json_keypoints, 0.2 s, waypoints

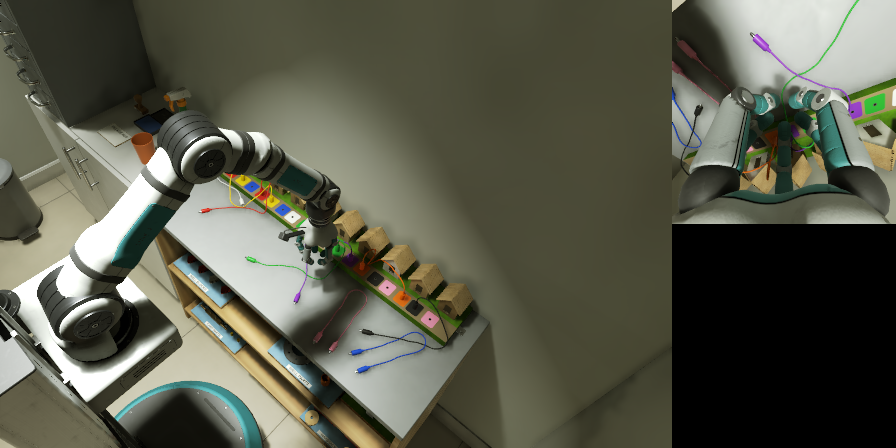R 599 -89 131, -6 1 -100, 98 19 -6, 28, tips 0 -22 147, 21 -6 147, 13 18 147, -13 18 146, -21 -7 147. Base. Camera 17 -603 1203, 51 39 -77, 66 -75 6
{"arm": {"points": [606.5, -90.0, 250.6, 575.6, -93.5, 132.2, 622.6, -84.6, 129.4], "thumb": [0.0, -21.7, 146.9], "index": [21.2, -6.4, 146.5], "middle": [13.0, 17.9, 146.8], "ring": [-12.7, 18.3, 146.5], "little": [-20.8, -6.6, 146.7]}, "base": [0.0, 0.0, 0.000]}

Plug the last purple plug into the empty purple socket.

{"arm": {"points": [630.3, -81.4, 244.0, 568.3, -109.6, 142.2, 609.6, -91.3, 123.7], "thumb": [0.0, -21.2, 146.9], "index": [21.3, -6.4, 146.5], "middle": [13.1, 18.1, 146.8], "ring": [-13.3, 18.1, 146.7], "little": [-21.4, -6.6, 146.3]}}
